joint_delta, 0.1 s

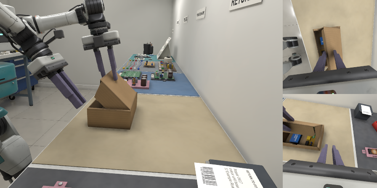R joints 119 19 -118 124 -117 67 108, 475 -47 110, 62 6 -79, 9 -100 0, 20. L joints 107 31 -96 96 -87 87 -20, 517 127 155, 22 2 -98, 97 10 22, 32. Torso joints 293. Base. Camera 762 -622 332, -15 94 -29, 98 17 4

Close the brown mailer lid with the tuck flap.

R503512499499513494481500 L499539461663357448640499 B500500500
